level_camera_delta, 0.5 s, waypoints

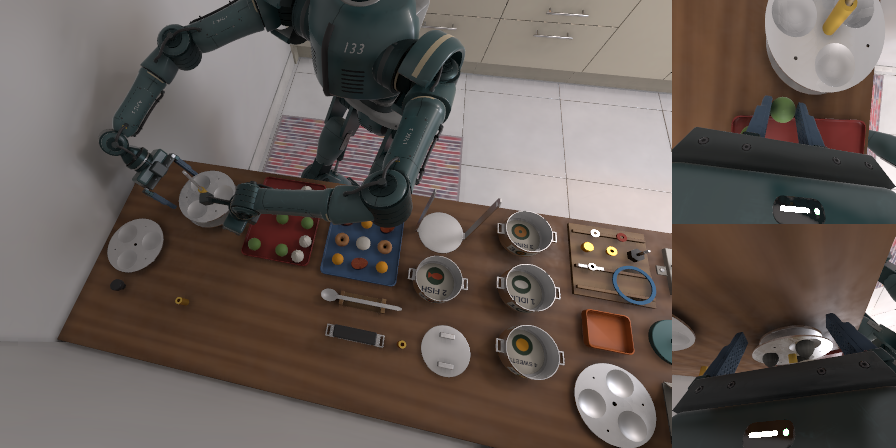R -518 797 449, 46 86 -20, 38 1 92, 110. L -321 759 330, -47 87 18, 34 -1 94, 34. Base. Camera 833, -5 93 37, 100 6 0

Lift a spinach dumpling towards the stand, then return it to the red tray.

R500500500500500500500 L550526526499500500496 B500500500
